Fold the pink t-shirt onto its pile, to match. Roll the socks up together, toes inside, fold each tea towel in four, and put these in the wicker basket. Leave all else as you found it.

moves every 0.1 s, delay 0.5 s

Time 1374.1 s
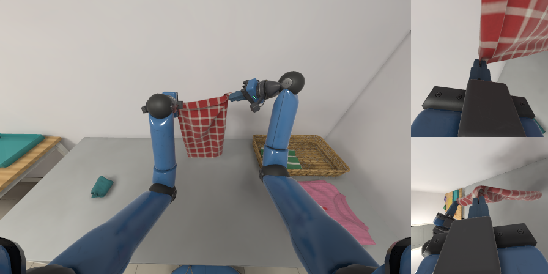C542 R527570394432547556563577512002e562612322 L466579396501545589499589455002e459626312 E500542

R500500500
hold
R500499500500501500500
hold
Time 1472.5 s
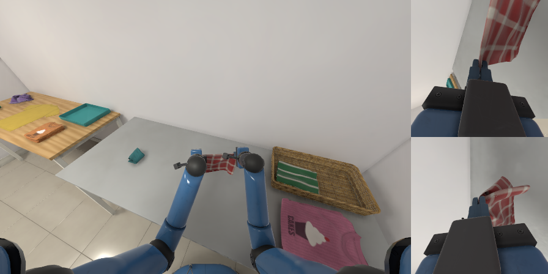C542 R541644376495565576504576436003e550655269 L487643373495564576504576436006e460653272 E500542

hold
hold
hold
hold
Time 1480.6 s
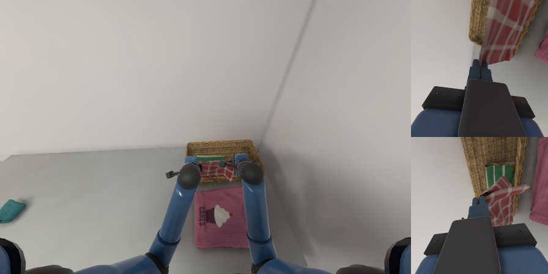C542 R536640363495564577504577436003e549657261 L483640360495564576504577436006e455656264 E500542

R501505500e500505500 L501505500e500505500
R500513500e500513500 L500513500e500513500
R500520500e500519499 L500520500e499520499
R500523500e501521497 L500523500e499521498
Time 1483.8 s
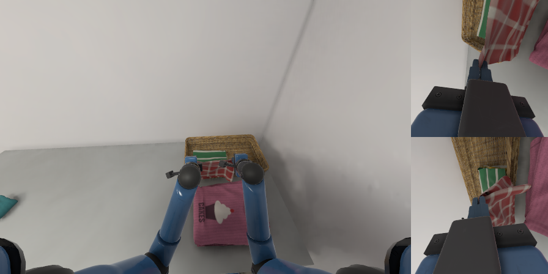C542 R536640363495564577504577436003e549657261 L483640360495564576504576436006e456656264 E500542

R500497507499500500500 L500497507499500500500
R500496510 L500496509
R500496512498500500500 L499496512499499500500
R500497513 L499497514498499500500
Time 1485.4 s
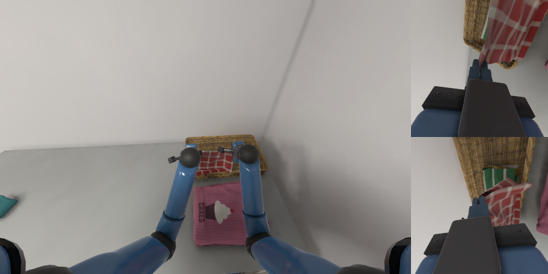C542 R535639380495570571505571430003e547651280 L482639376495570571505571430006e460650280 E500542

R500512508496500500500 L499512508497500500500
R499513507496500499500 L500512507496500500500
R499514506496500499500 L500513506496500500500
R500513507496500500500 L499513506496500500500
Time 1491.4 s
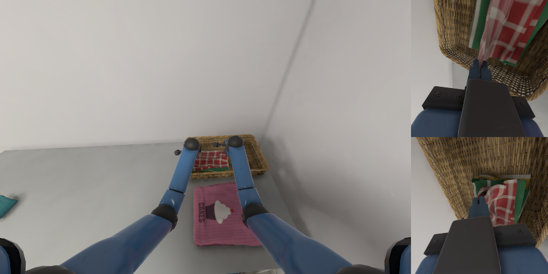C542 R534670405497584554506554416002e545641297 L480670401496584554506554416006e460641296 E500542

hold
hold
hold
R501500500
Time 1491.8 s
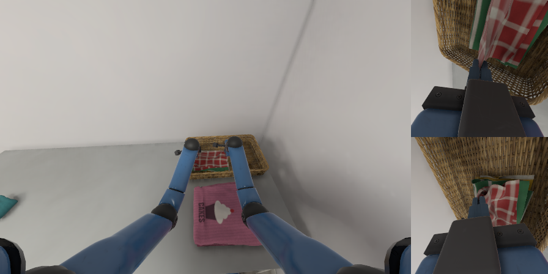C542 R534671406497584554506554416002e545641297 L480671402496584554506554416006e460641296 E500542

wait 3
R500497499 L500498499
R500495498 L500496499
R500493497 L500493498
R500491497500499501500 L500490497
R499489496 L500489495
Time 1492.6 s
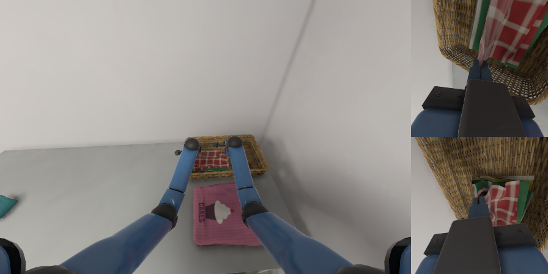C542 R534671406497584554506554416002e545641297 L480671402496584554506554416006e460641296 E500542

R500487494 L501487494
R500486493 L501487494
R500487493 L500487493
R500488493 L500487492
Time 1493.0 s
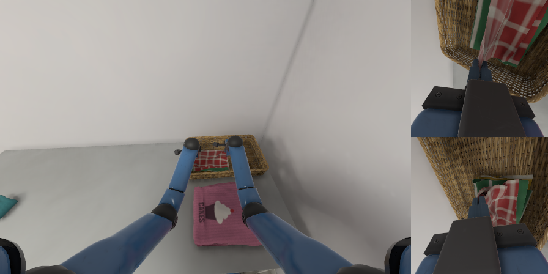C542 R534668405496584554506554416002e546641297 L480668401496584554506554416006e460641296 E500542

R501487493499500500500 L500488492
R501488492 L501488492499500500500
R501489491499500500500 L501489491
R501490489 L501490489499500500500
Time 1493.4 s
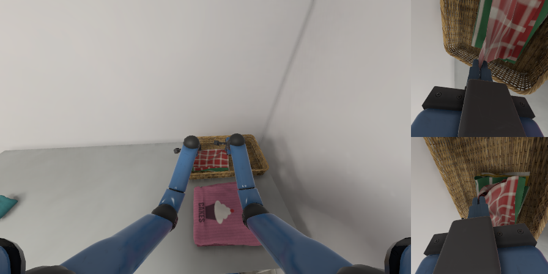C542 R534662402496584554506554416002e546642296 L480663399496584554506554416006e460641295 E500542

R501491488499500500500 L501492487
R500494487 L501493487499500500500
R500495486499500500500 L501495487
R501496487 L501497488
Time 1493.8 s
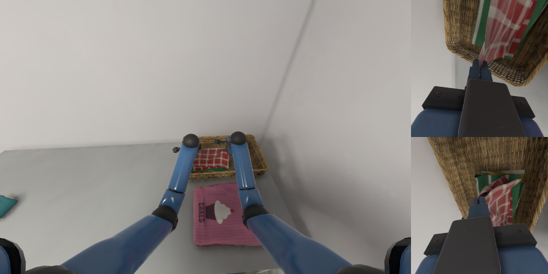C542 R534657399496584553506554416002e546642295 L481657395497584553506554416006e461642294 E500542

R501497490499500500500 L501498490499500500500
R501499492 L500498492
R501500495 L500499495
hold
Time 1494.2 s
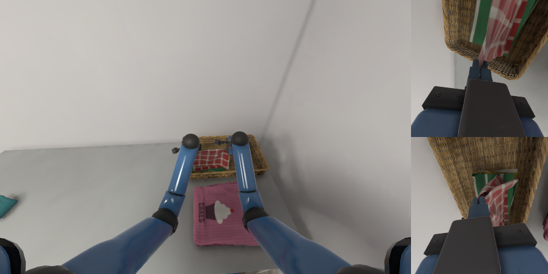C542 R534654393496585552506553415002e546644293 L481655389497585552506552415006e461643292 E500542

R500499499 L500500499
hold
hold
hold
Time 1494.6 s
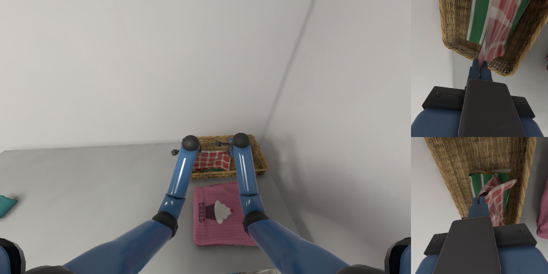C542 R535654389496585552506552415002e546645291 L481654386497586552506552415006e461644290 E500542

hold
hold
hold
hold
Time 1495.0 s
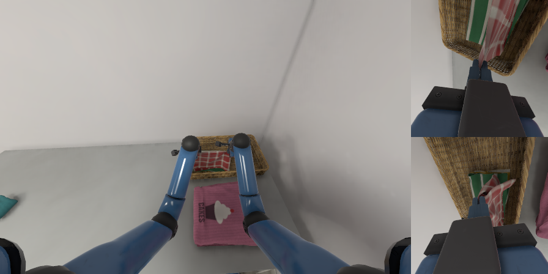C542 R535654389496585552506552415002e546645291 L481654386497586552506552415006e461644290 E500542

hold
hold
hold
hold
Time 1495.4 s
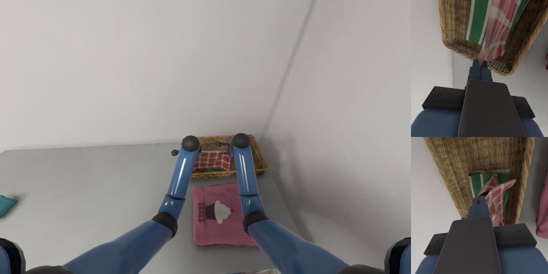C542 R535654389496585552506552415002e546645291 L481654386497586552506552415006e461644290 E500542

hold
hold
hold
R500500500
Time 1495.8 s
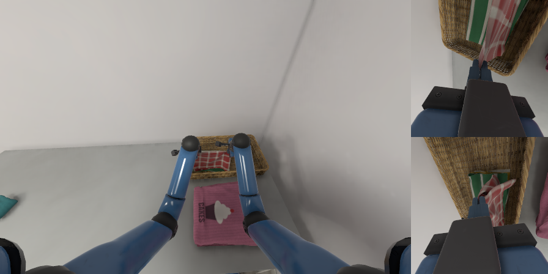C542 R535654389496585552506552415002e546645291 L481654386497586552506552415006e461644290 E500542

R500501500 L500501500
R500503500 L500502500
R500506499499501499500 L500504499
R500507500 L501506500500500501500
R499508503 L500508502
R499509505 L500509505
R500509506501500500500 L500510506501500500500
R500509507502500500500 L500509507
R500509507 L499508507501500500500
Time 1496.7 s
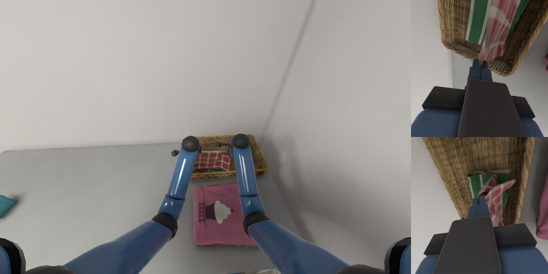C542 R535656389497586551506551414002e546645291 L481656386496586551506552415006e461645290 E500542

R499507508 L499506509
R499506509 L499506509
R499506510 L499506510
R499507510 L499507509
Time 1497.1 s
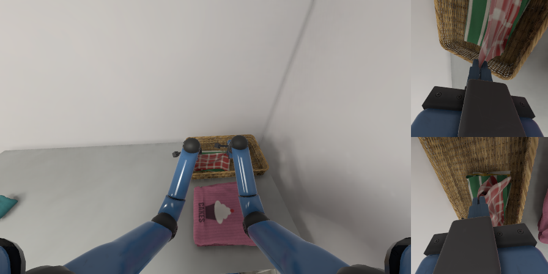C542 R535660392497586552506552415002e546645290 L481660388496585552506552415006e460645289 E500542

R500507509501500500500 L499507509
R500507508 L499507509501500500500
R499507508 L500507508
R499507508 L500507508501500500500
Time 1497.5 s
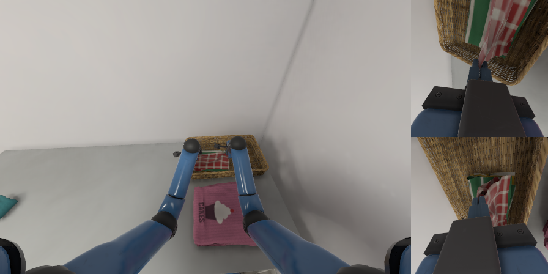C542 R534664396497585552506552415002e546644292 L481663392496585553506553415006e460644291 E500542

R499508508501500500500 L499507509
R499508509 L499508509501500500500
R499507509 L499508508
R500507508 L499507508501500500500
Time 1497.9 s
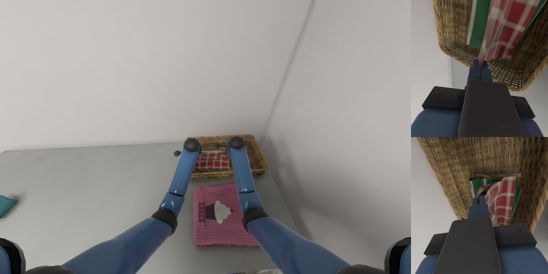C542 R534667400497585553506553415002e546643294 L481666396496585553506553416006e460643293 E500542

R500507508501500500500 L499507508
R499508508 L499508508501500500500
R499508508501500500500 L499508508
R499507508502500500500 L499507508501500500500
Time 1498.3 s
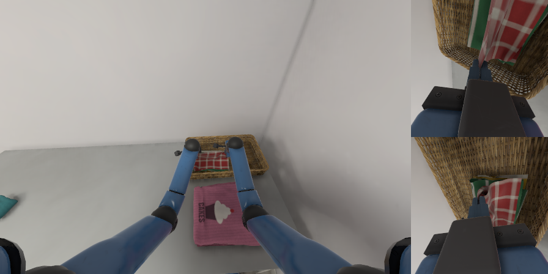C542 R534670404497584554506554416002e545642296 L481670400496584554506554416006e460641295 E500542

R500507508 L500507508501500500500
R500508508501500501500 L500508509502500500500
R499508508 L500508508
R499507507501500500500 L499507507
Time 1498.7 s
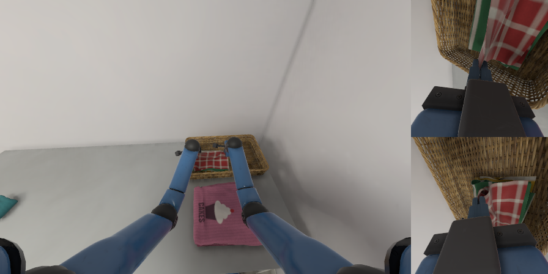C542 R533674408497584554506555416002e545640298 L480674404496583555506555417006e460640297 E500542

R499505506 L499505506501500500500
R499503504 L500503504
R500502503 L500502502
hold
